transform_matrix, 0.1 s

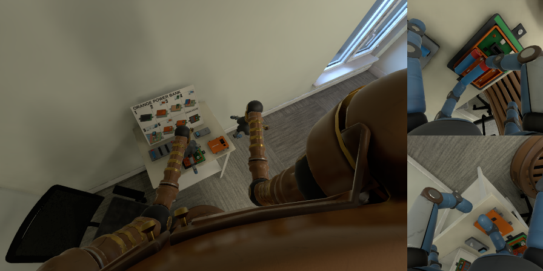R 507 -467 109, 0 0 -100, -9 100 0, 22, tips 0 -20 162, 143 0 160, 0 21 162, -146 0 158. L 536 -88 51, 0 0 -100, 9 -100 0, 60, tips 0 40 171, 117 0 177, 0 -40 173, -129 0 171. Base. Camera 96 -27 1086, 45 -18 -87, -37 -93 0
right matrix: -0.996 -0.088 0.004 0.507 -0.088 0.996 0.001 -0.467 -0.004 0.001 -1.000 0.109; gripper: 0.022; thumb: 0.000 -0.020 0.162; index: 0.143 0.000 0.160; middle: 0.000 0.021 0.162; ring: -0.146 0.000 0.158
left matrix: 0.996 0.089 -0.003 0.536 0.089 -0.996 -0.001 -0.088 -0.003 0.000 -1.000 0.051; gripper: 0.060; thumb: 0.000 0.040 0.171; index: 0.117 0.000 0.177; middle: 0.000 -0.040 0.173; ring: -0.129 0.000 0.171
base: 0.000 0.000 0.000

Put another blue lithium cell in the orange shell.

right thumb: 0.000 -0.020 0.163; index: 0.146 0.000 0.158; middle: 0.000 0.020 0.162; ring: -0.145 0.000 0.158
left matrix: 0.996 0.088 -0.002 0.535 0.088 -0.996 -0.001 -0.087 -0.002 0.001 -1.000 0.040; gripper: 0.046; thumb: 0.000 0.034 0.169; middle: 0.000 -0.033 0.170; ring: -0.130 0.000 0.171
